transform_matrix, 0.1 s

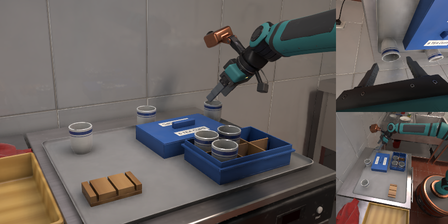R 954 149 952, 49 42 -76, -65 76 0, 77. Camera -2 487 1211, 94 -18 -30, -18 -98 2
matrix: -0.581 -0.647 0.494 0.954 -0.490 0.762 0.422 0.149 -0.650 0.003 -0.760 0.952; gripper: 0.077

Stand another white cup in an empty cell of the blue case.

matrix: -0.580 -0.645 0.498 0.956 -0.489 0.764 0.421 0.149 -0.652 0.000 -0.759 0.950
